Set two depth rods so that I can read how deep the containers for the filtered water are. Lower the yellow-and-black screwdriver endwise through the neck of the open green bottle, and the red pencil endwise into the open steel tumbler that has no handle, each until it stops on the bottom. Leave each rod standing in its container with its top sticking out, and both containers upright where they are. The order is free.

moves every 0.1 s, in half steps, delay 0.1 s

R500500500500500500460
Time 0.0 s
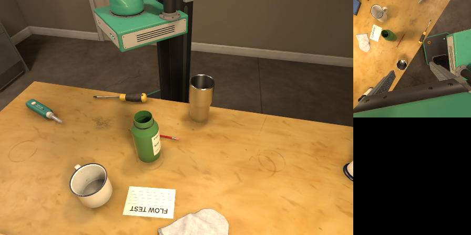C546 R501542401500600500446500584110e457470483

R501510490500502500460
R506526476500504502460
R509546455498508504500
R512564441494516506500
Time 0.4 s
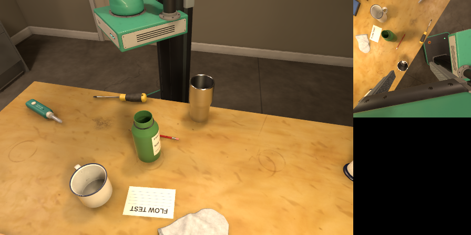C546 R502547396498600500449499586103e460472478

R510574437495522508460
R508578437495524510460
R506584439493526511460
R506586443493526511460
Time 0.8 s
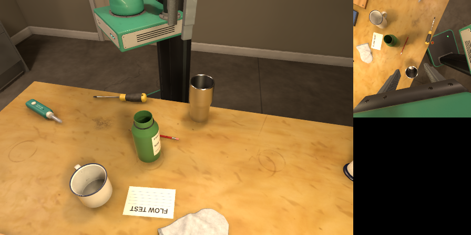C546 R504563383492600498465499593067e468479465

R505586448495526510500
R503588448495524510500
R501592452495524510500
R497592458497524510500
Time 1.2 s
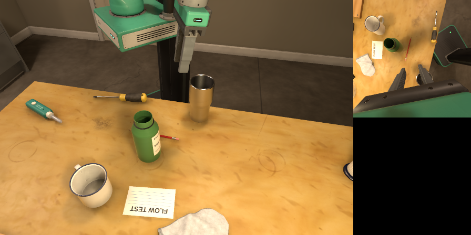C546 R504582372484599498482499598036e477490453

R496594462497526510500
R494596464497526510500
R492598470497524512500
R490598477499524512500
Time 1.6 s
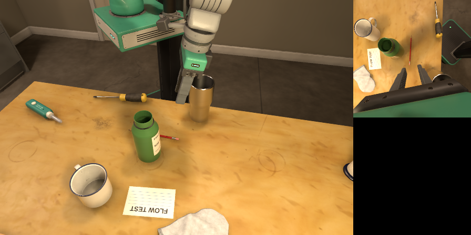C546 R503602365476597501501499600036e484507442

R491598483499524512500
R487598487499524510500
R487592493499522510500
R486582499499518508500
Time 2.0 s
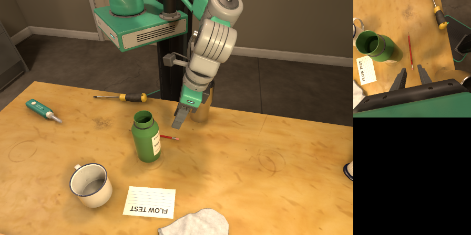C546 R500622362469595506518499598036e490528434

R492564501500512506500
R494544500
R498530500
R498512500498500500500
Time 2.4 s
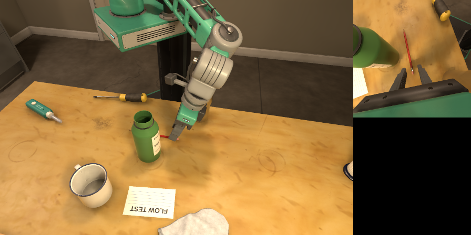C546 R499633363467594509523499597036e491538433

hold
hold
hold
R498508498
R498516498
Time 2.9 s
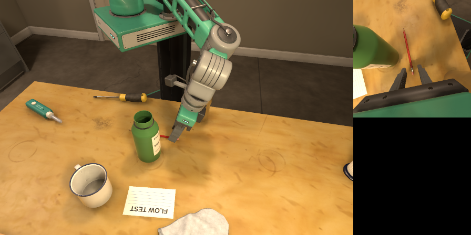C546 R499633362467594508524500597036e490538433

R498520500
R500514500
R498510500
R500506498
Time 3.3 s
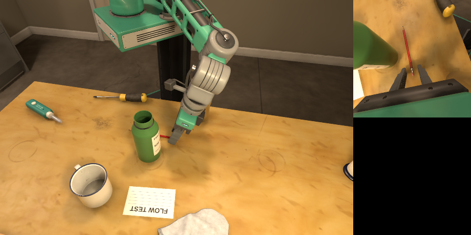C546 R499637362467594508524500597036e490540433

R500504498
hold
R500500500
R500500500500500500464
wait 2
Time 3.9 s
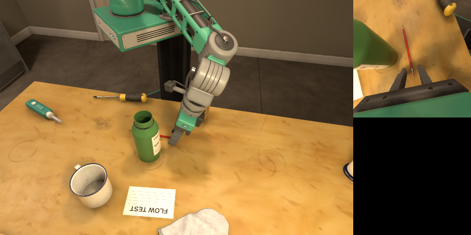C546 R498637362467594508524500597036e490541433

hold
hold
hold
hold
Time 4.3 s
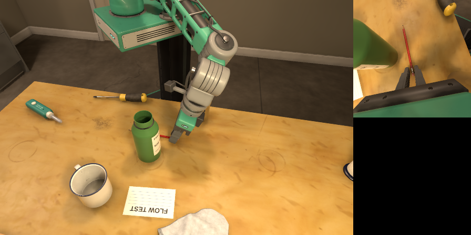C546 R498637362467594508524500597008e490541433

hold
hold
hold
R500478500
R500454500500500498500
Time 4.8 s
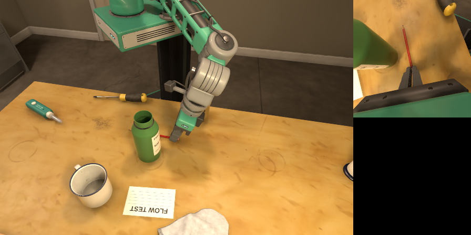C546 R498636362467594508524500597007e490540433

R504438500497498492500e483418509
R504438502497496488500
R506438502497496484500
R510430503497496478500
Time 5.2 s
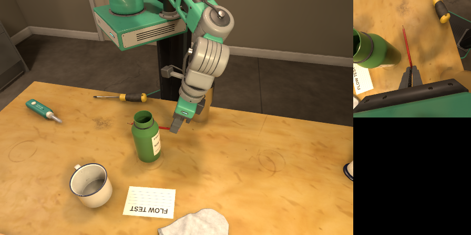C546 R499623362473596505521501598007e485523436

R516412505496492470500
R519400509496490464500
R523400511496492462500
R529400512496492462500
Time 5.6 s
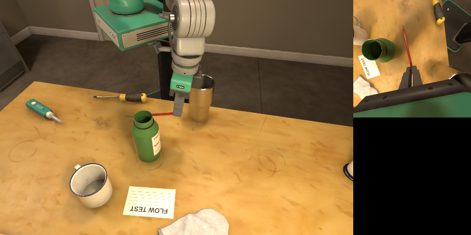C546 R503604364495600500515501599007e473502444

R531400516498490464500
R535400520498490464500
R539404521500490464500
R546408527500490464500
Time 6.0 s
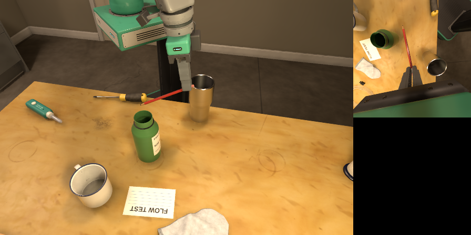C546 R511584368520598497509501600007e464490451

R550412531499490462500
R557418536501490462500
R563424542502488464500
R571434547502488464500
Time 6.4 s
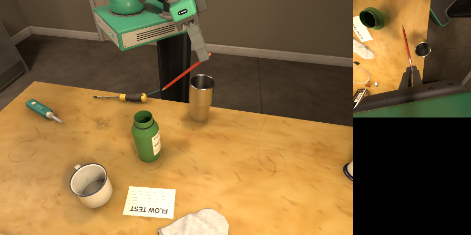C546 R523566375544590499502501600007e459484455

R578446553502490464500
R576466551502492466500
R567484546502492472500
R552500535501494482500
